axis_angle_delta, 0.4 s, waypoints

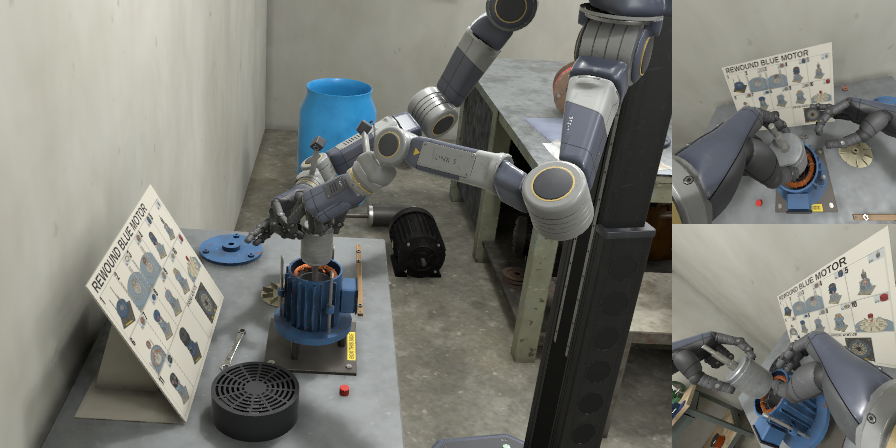R 552 -7 228, -17 96 -21, 98 18 0, 19, tips 15 29 125, 21 62 125, 4 63 126, -18 145 98, -38 124 84. L 533 73 265, 3 -38 -93, -100 -9 1, 51, tips 13 -12 124, 25 -78 125, 7 -80 126, -10 -43 56, -22 -42 51. Base. Camera 777 1362 898, -19 -88 -43, -98 19 5

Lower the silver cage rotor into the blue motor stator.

right position: 0.0 0.0 0.0; rotation: -0.27 -0.96 0.05 0.1; gripper: 1.9; thumb: 0.0 0.0 0.0; index: 0.0 0.1 0.0; middle: 0.0 0.0 0.1; ring: 0.0 0.0 0.0; little: 0.0 0.1 -0.1
left position: 0.0 0.0 -3.0; rotation: 0.97 0.22 0.09 0.4; gripper: 3.7; thumb: 0.7 -4.9 -1.7; index: -0.3 2.5 -0.6; middle: -0.1 2.5 -0.9; ring: 0.0 0.1 0.0; little: 0.1 0.1 0.1
base: 0.0 0.0 0.0
